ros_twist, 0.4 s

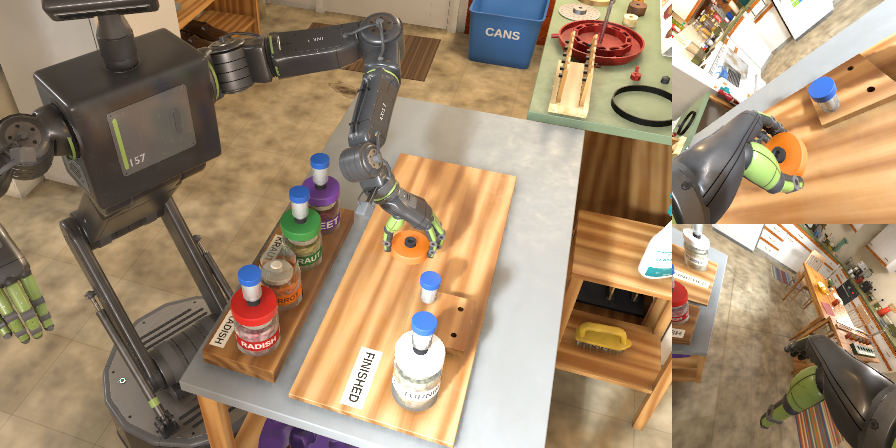R 360 -351 281, 0 0 -100, 100 0 0, 96, tips 15 -12 123, 21 106 124, 4 106 125, -13 107 122, -28 104 102. L 501 308 64, 0 1 -100, -76 -65 0, 71, tips 16 -5 125, 21 -89 126, 4 -92 125, -13 -88 122, -28 -90 109. Base. Camera 1112 -414 991, -56 48 -68, 65 76 0

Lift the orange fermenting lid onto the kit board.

right_twist: {linear: {x: 0.000, y: 0.000, z: 0.000}, angular: {x: 0.00, y: 0.00, z: 0.00}}
right_gripper: {position: 0.096}
right_thumb: {thumb_x: 0.000, thumb_y: 0.000, thumb_z: 0.000}
right_index: {index_x: 0.000, index_y: 0.000, index_z: 0.000}
right_middle: {middle_x: 0.000, middle_y: 0.000, middle_z: 0.000}
right_ring: {ring_x: 0.000, ring_y: 0.000, ring_z: 0.000}
right_little: {little_x: 0.000, little_y: 0.000, little_z: 0.000}
left_twist: {linear: {x: 0.001, y: 0.005, z: -0.047}, angular: {x: -0.02, y: 0.00, z: -0.01}}
left_gripper: {position: 0.056}
left_thumb: {thumb_x: -0.003, thumb_y: 0.000, thumb_z: -0.002}
left_index: {index_x: 0.000, index_y: 0.000, index_z: 0.000}
left_middle: {middle_x: 0.000, middle_y: 0.000, middle_z: 0.000}
left_ring: {ring_x: 0.003, ring_y: 0.001, ring_z: 0.000}
left_little: {little_x: 0.000, little_y: 0.000, little_z: 0.000}
cmd_vel: {linear: {x: 0.000, y: 0.000}, angular: {z: 0.000}}
